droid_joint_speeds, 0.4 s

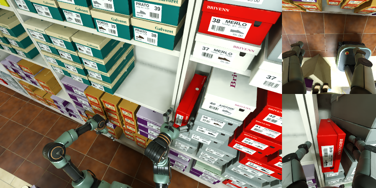R joints 112 -20 81 -28 -110 88, 520 -139 1147, 98 -16 -10, -16 -99 6, 97, tips 0 -57 146, 12 58 146, -12 56 147. L joints -3 146 114 143 -68 104, 410 362 650, 0 0 -100, 0 -100 0, 126, tips 0 75 145, 12 -74 147, -12 -74 147. Torso joints 167. Camera 54 -192 1886, 53 31 -79, 45 -89 -5

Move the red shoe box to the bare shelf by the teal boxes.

[-0.03, 0.04, -0.10, 0.05, 0.13, 0.05, 0.22, 0.000, 0.000, 0.000, 0.000, 0.000, 0.000, 0.000, -0.004, 0.002, 0.01, 0.00, 0.00, 0.00, 0.00, 0.00, 0.00, 0.000, 0.000, 0.000, 0.000, 0.000, 0.000, 0.000, 0.000, 0.000, 0.000]
